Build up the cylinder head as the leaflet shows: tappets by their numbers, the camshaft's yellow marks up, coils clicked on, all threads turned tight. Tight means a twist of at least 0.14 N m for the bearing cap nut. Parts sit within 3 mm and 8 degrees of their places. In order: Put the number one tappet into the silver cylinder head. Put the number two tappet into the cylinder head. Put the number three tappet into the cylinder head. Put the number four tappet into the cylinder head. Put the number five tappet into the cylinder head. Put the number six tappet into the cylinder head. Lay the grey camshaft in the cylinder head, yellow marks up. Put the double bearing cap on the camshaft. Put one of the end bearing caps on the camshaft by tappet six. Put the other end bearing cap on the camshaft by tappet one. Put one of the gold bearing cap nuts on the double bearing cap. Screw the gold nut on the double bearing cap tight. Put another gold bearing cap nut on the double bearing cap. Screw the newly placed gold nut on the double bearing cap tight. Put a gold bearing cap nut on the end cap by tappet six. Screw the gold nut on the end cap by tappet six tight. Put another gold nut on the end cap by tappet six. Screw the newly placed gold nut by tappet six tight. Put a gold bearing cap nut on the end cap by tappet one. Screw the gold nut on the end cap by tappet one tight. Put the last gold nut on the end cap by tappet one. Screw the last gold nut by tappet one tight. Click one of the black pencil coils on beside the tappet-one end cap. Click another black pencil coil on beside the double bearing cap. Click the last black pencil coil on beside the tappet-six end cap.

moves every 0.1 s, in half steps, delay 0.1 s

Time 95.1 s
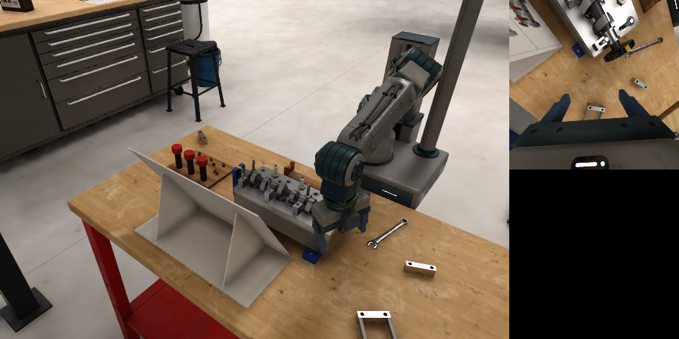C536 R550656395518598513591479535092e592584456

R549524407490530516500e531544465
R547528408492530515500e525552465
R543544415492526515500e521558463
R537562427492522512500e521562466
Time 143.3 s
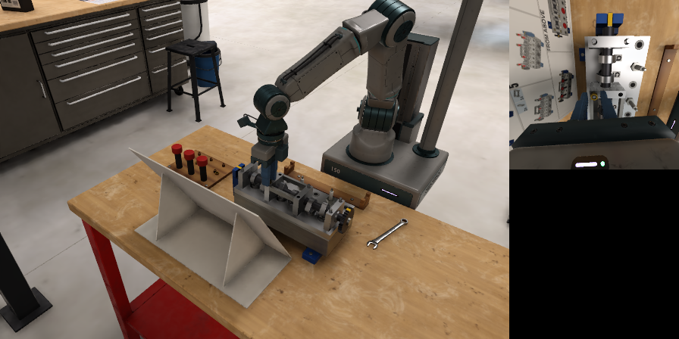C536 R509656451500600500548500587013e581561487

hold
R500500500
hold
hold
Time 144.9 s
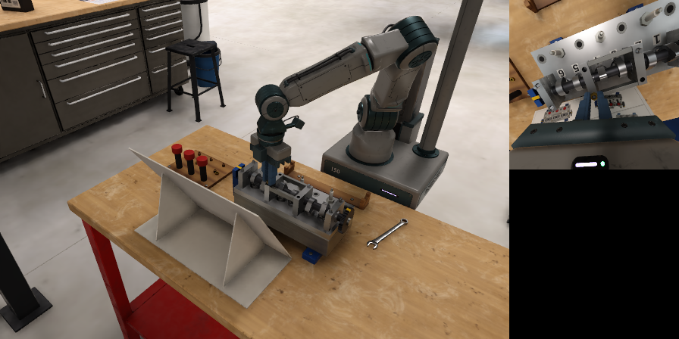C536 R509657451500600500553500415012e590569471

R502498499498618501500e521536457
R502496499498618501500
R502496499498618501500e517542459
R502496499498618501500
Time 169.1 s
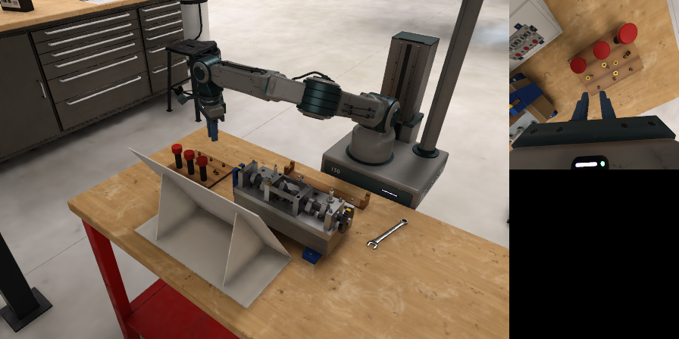C536 R463662518500600500457501590021e538604470

R464574550501508502500e454542532
R475576532e468542518
R489570518498502501500e480538507
R497558508500502500500
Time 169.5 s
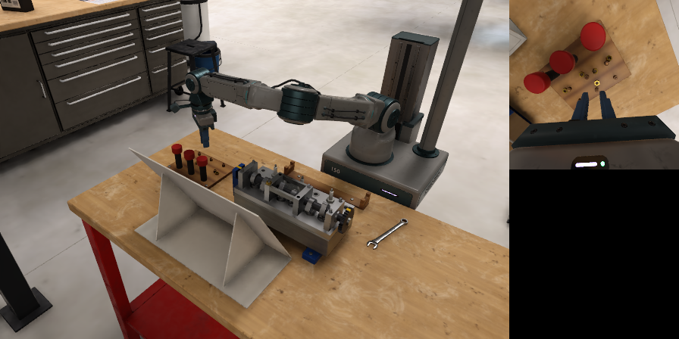C536 R455677529500600500463501593021e527613478

R498536504
R500514500
hold
hold
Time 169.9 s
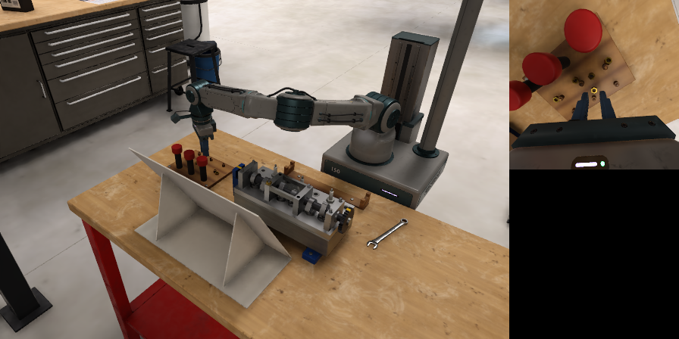C536 R455686530501600499464501593021e525617478

hold
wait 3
R500518500
R500536500500498500500
R500538500
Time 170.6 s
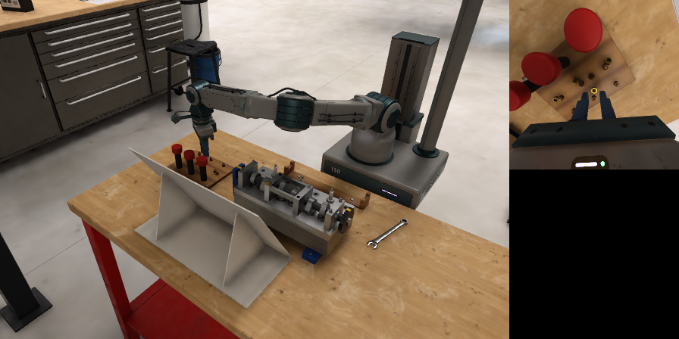C536 R455687530500600500464501593021e525618478

R500526500
R500514500
hold
hold
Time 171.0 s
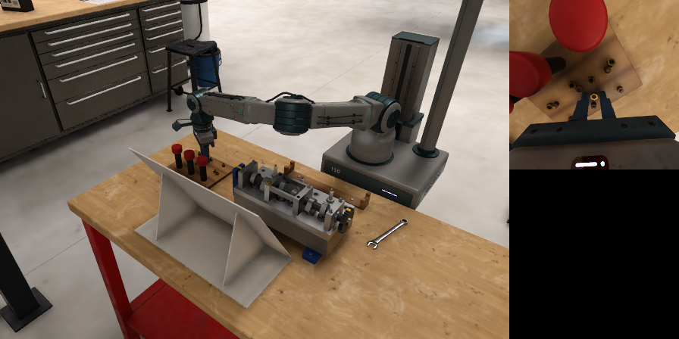C536 R455693530500600500463501593021e524620478

R500498500500500500480
hold
R500500500
hold
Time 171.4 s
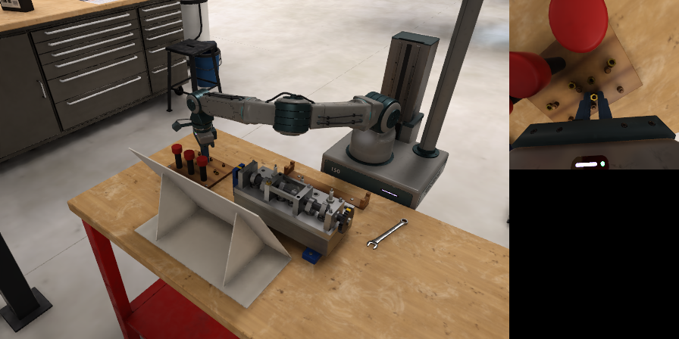C536 R455693530500600500463501593012e524620478

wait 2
R500474500
R500446500e507476502
R500418500e510468502
R502404499500498500500e512458505
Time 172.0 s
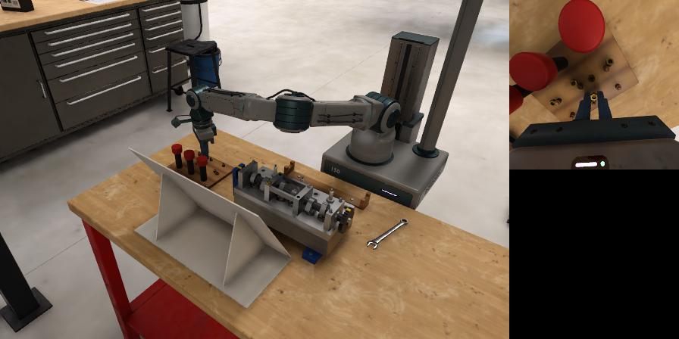C536 R455688531500600500463500593012e525618478

R507396496500488500500e519444507
R514394488500474500500e525440505
R523406477500454500500e533442495
R532424467499438498500e542446487
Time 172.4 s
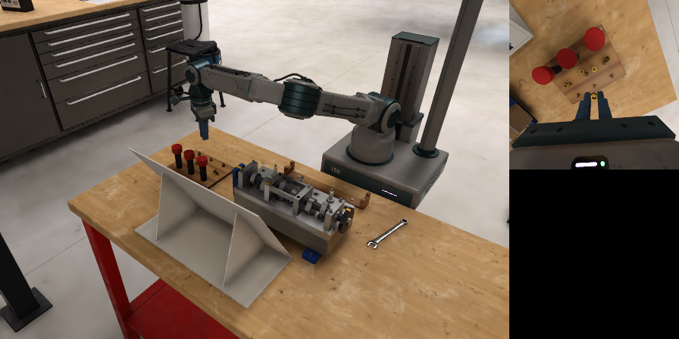C536 R456666529500600500454500589012e529607479

R537448463499430498500e545452482
R538466461500426500500e548456479
R538482461502424499500e548460479
R538490461502422499500e548464482
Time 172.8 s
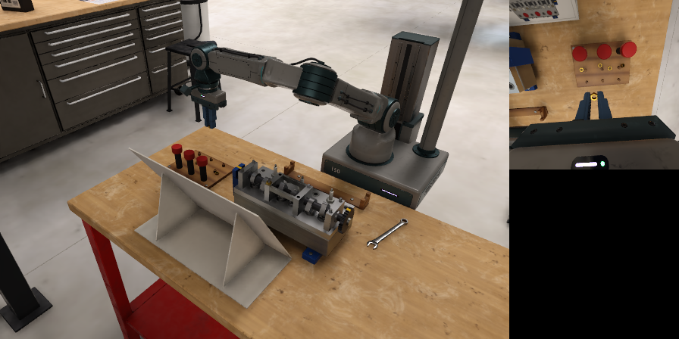C536 R464653522499600499416500555012e539596475

R537494460500422500500e549464483
R537496460500424500500e550464488
R540496460502424499500e550464491
R538496461502424499500e550464496
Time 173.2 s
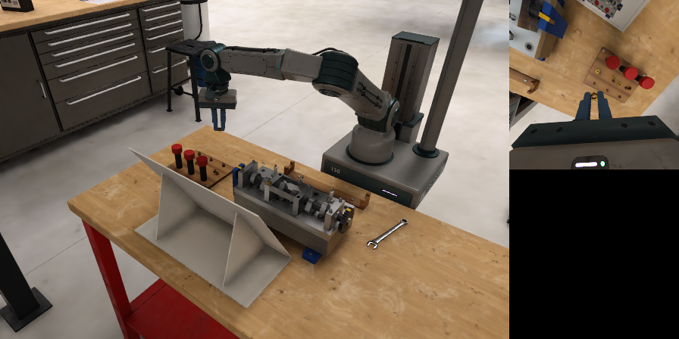C536 R472652513499600499400499499012e550587472

R538496461500424500500e551462501
R537496460499424498500e549462505
R537494460500424500500e549462508
R538496461500422500500e549462510
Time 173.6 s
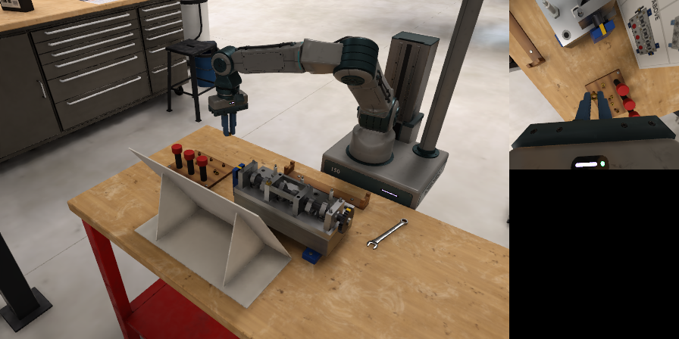C536 R480651504500600499417499444012e561579472

R540496460502424499500
R537496460502424499500
R537496460500424500500
R538496461500424500500
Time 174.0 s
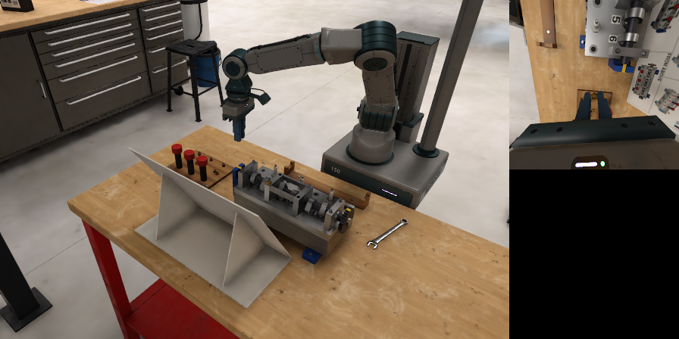C536 R487650496500600500455500411012e572571475

R538496461500424500500e539470527
R538496461502424499500e535474528
R538496461502424499500e533474532
R538496461499424498500e529474536
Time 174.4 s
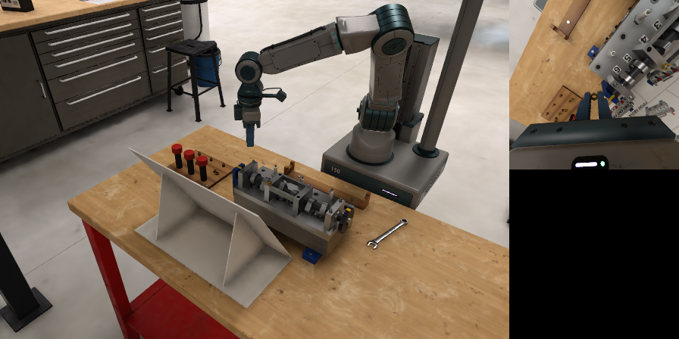C536 R497649487500600500519500402012e581564481

R538496461499424498500e526474536
R538496461500424500500e523476536
R538498461500424500500e520480535
R538496461500424500500e517484535
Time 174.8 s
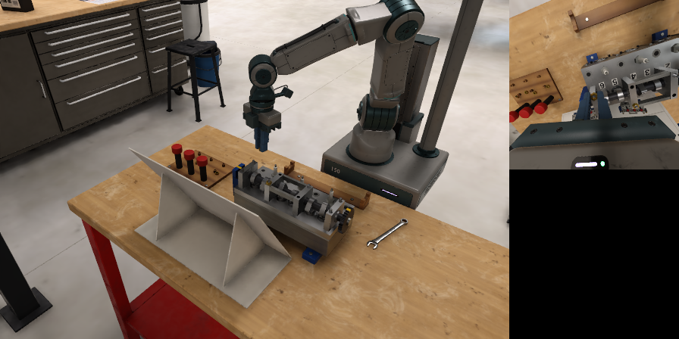C536 R505648478500600499570499428012e587558489

R538496461500424500500
R538496461500424500500
R538496461499424498500
R538496461499424498500
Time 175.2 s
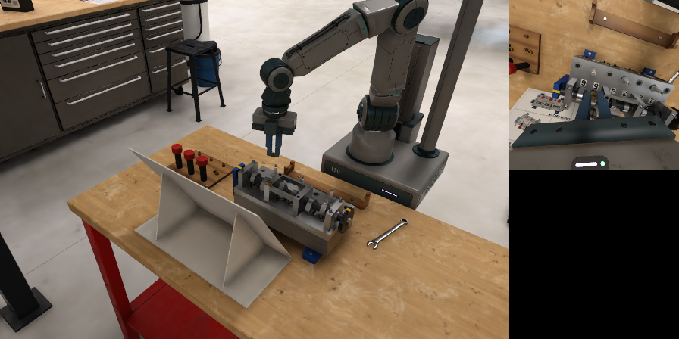C536 R513647470500600499598500479012e590555497

R538498461500424500500
R538498461500424500500e509496511
R537496460500424500500e510496505
R537496460500424500500
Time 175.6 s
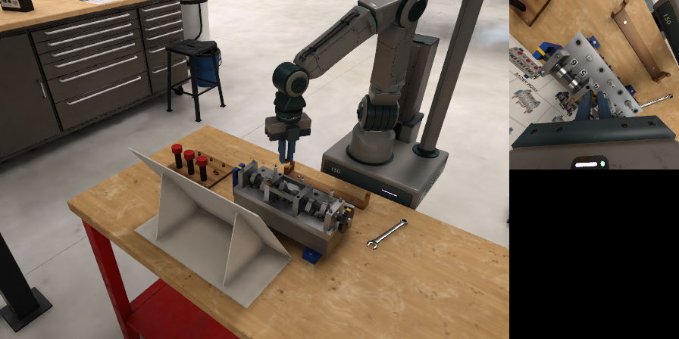C536 R522647461501600499593500536012e592553501

R538496461500424500500
R537498463500424500500
R537502463500424500500
R535508464499430498500
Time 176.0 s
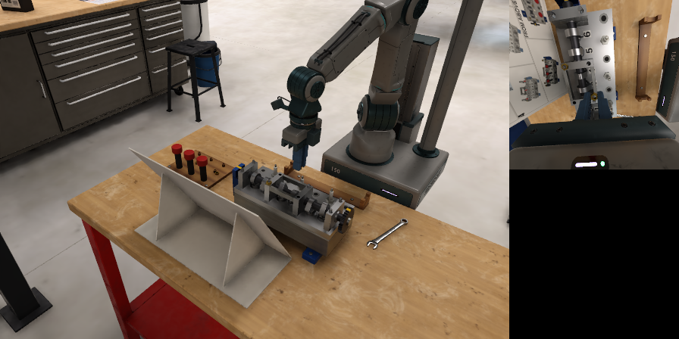C536 R530646453500600500558500581012e593552503

R526524475499450498500
R514534488500474500500
R505524496500490500500
hold
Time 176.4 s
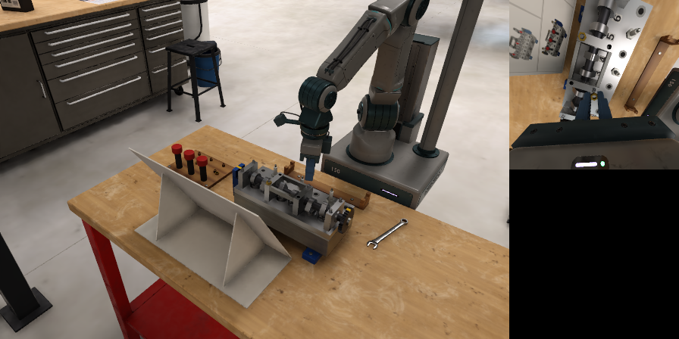C536 R536649447501600500525500597012e593553501

hold
R500500500
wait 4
R498508501
R498518501
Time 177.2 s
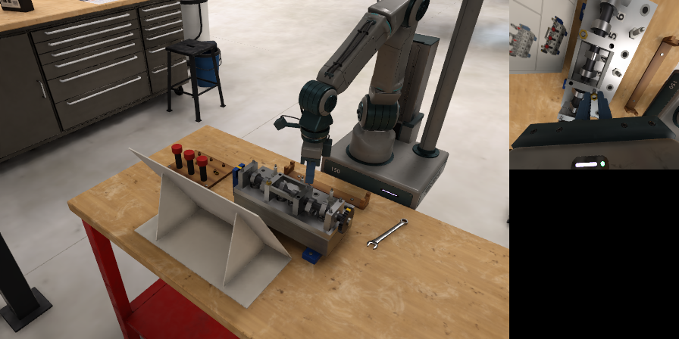C536 R536652447501600500523500597012e593553500

R500518500
R502514499
R501514502
R500514500
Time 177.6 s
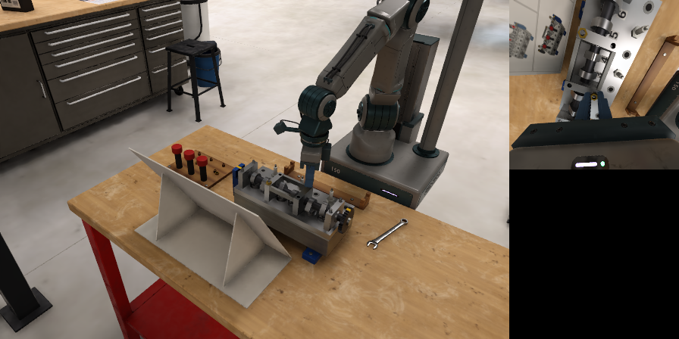C536 R536655447501600500523500597012e592554499

hold
hold
R501506502500528500500e511504491
R501504502500562500500
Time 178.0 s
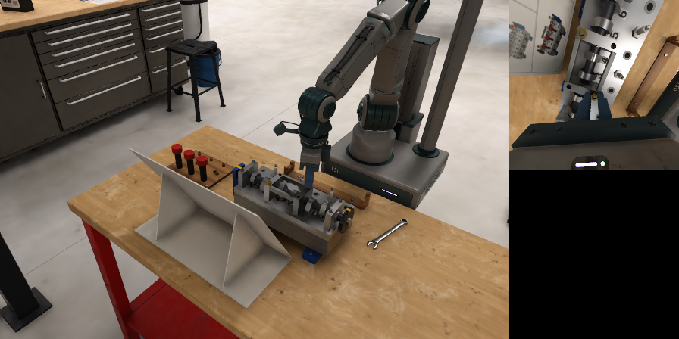C536 R536656447501600499523500597012e592554498

R501504502500590500500
R501504502500608500500
R501504502500616500500
R503504500500618500500e521508476
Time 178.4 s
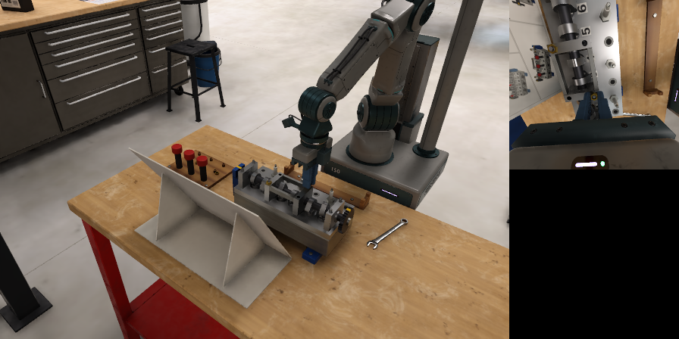C536 R536656447500600499575501566012e595554496

R502504499500618500500
R502504499500618500500
R500504500500620500500e527514471
R500502500499620498500
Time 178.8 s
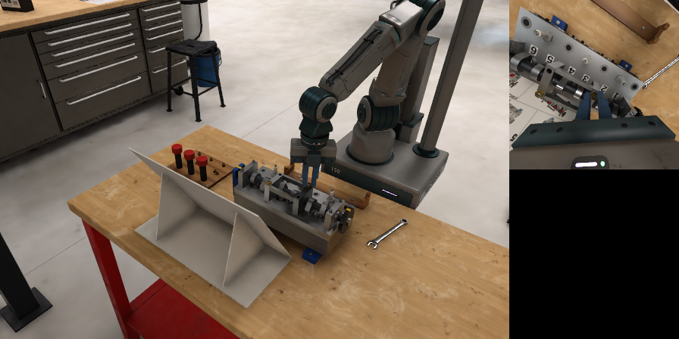C536 R536656447500600499600500496012e600556492

R500502500500618500500e535520461
R500502500500618500500
R500502500500620500500e540528452
R500502500500620500500
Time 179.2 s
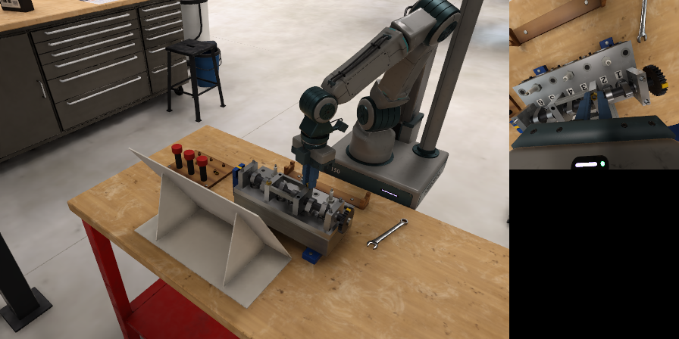C536 R536656447500600499551499414012e607560484

R500500500500618500500
R500500500498618501500e540544446
R500500500498618501500
R500500500498618501500
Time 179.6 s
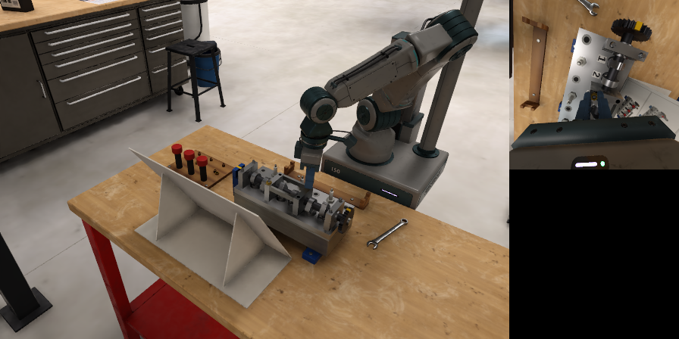C536 R536656447500600500475500403012e615568473

R500500500500618500500e530556447
R502500499500616500500
R502500499498616501500
R502500499498616501500e519560454
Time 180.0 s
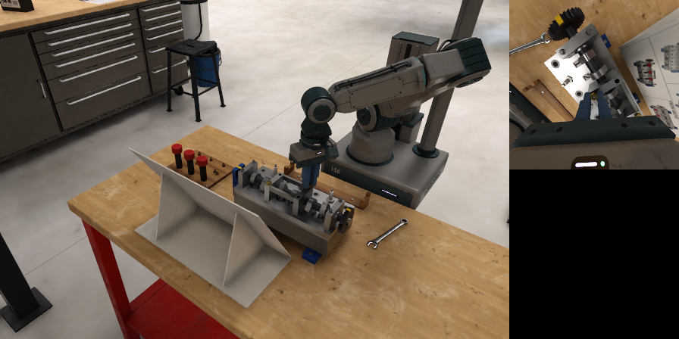C536 R536657447500600500409500458012e621579462

R502498499500618500500
R503498500500612500500
R503498500498582501500
R503498500500548500511e504526483
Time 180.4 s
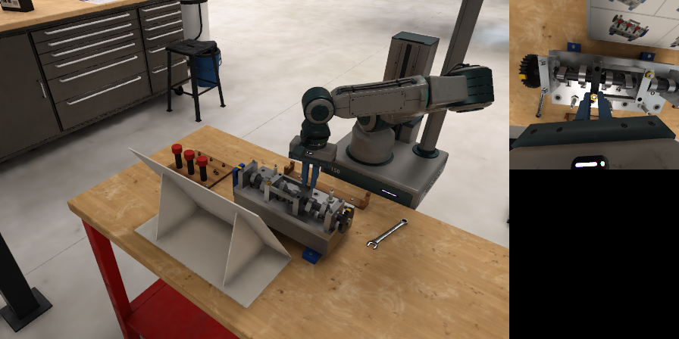C536 R535657447500600500415500552012e624592453

R502498499500522500500
hold
hold
R498500501500500500500
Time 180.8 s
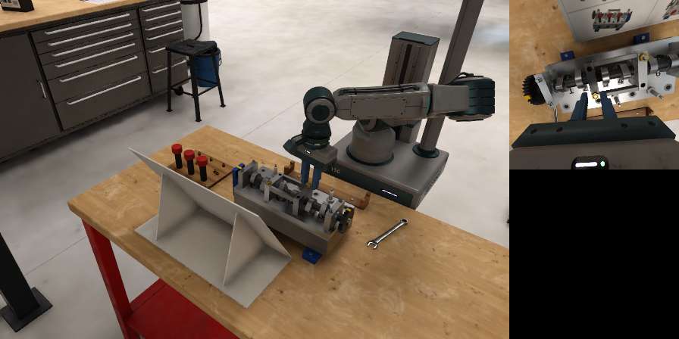C536 R536656447500600500429500570023e624595451

hold
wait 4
R500500503
hold
hold
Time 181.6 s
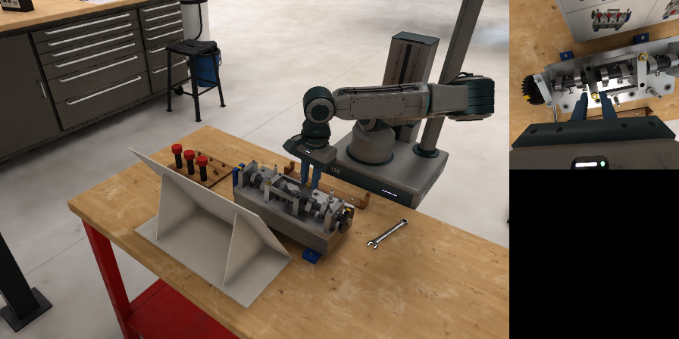C536 R536657447500600500429500570023e624595451

hold
R500500500500458500500
R500498500500414500500
R500498500502394499500e492450533
R500500500501386502500
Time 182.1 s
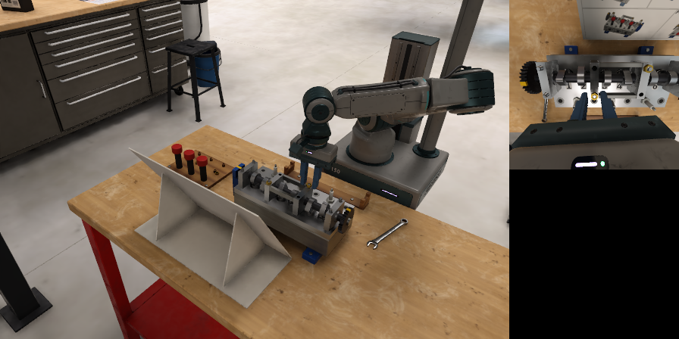C536 R536656447500600500411500545023e624590454

R500500500501382502500
R500498503500382500500e480444544
R498500501502384499500
R498502501502384499500
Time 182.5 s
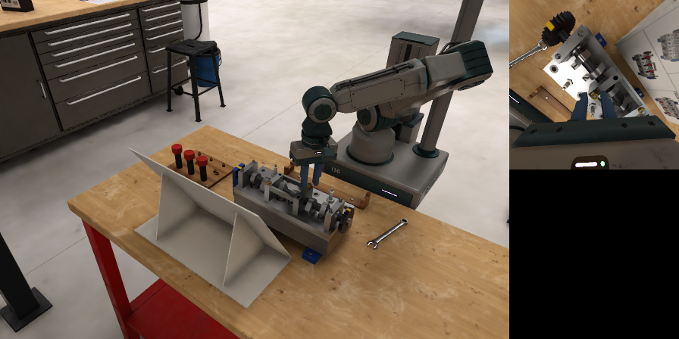C536 R536656447500600500408500460023e621578463

R498500501500382500500e471450552
R498500501500382500500
R500500500500382500500
R500500500500382500500e464462550
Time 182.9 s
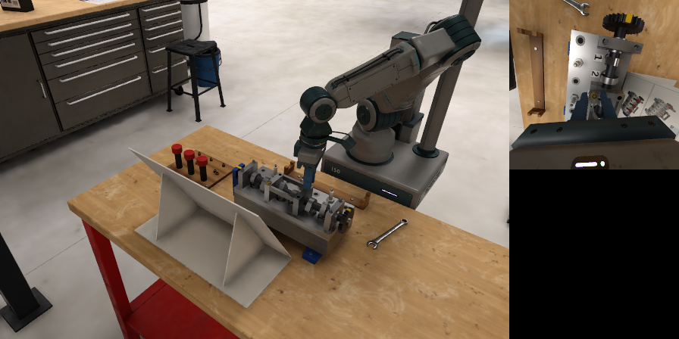C536 R536657447500600500473500404023e614567474

R500500500502382499500
R500500500503384500500
R498500501500384500500e466476540
R501500502500382500500
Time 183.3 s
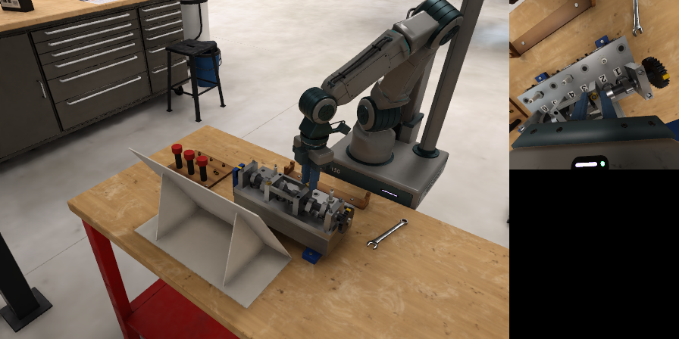C536 R536656447500600500558500418023e606560485

R502500499500382500500
R500500500500384500500e473488527
R498500501500384500500
R500500500500382500500
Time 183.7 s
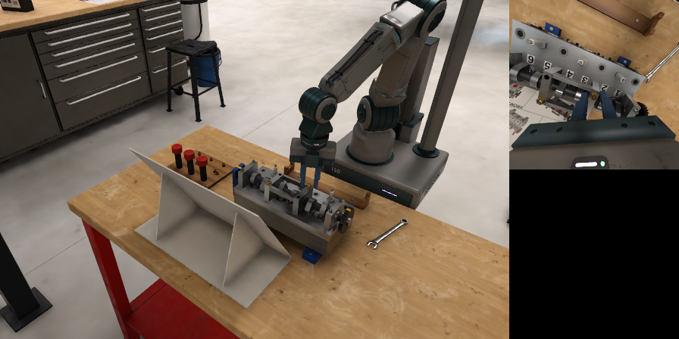C536 R536656447500600499598500482023e599556492

R500500500500382500500
R500500500500382500500e485496513
R500500500500382500500
R500500500500390500477
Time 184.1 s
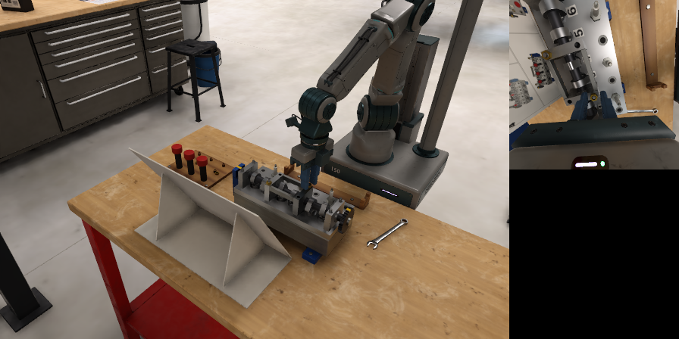C536 R536656447500600499568500573023e595554496

R498500501500432500500
R500500500500476500500
hold
hold
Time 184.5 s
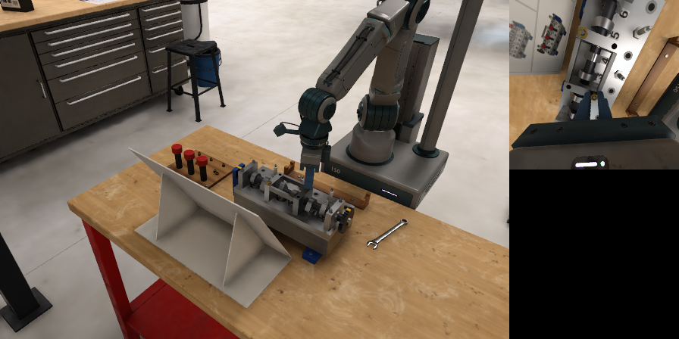C536 R536656447500600499521501598012e592554498

hold
R501500502500544500500
R501500502500588500500e515504487
R501500502500608500500
R501500502500614500500
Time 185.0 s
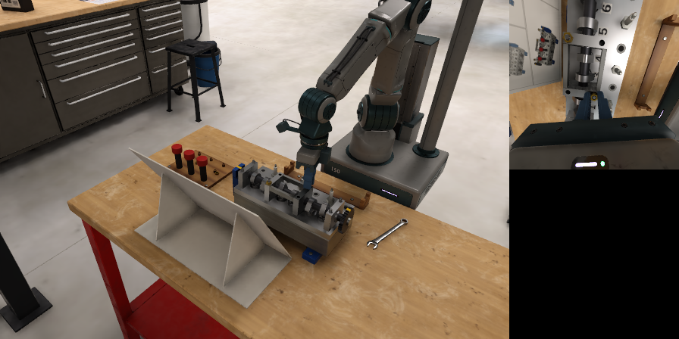C536 R536656447500600499551501586012e594554497

R500500500500616500500
R500500500500618500500e523510475
R500500500500618500500
R500500500500618500500
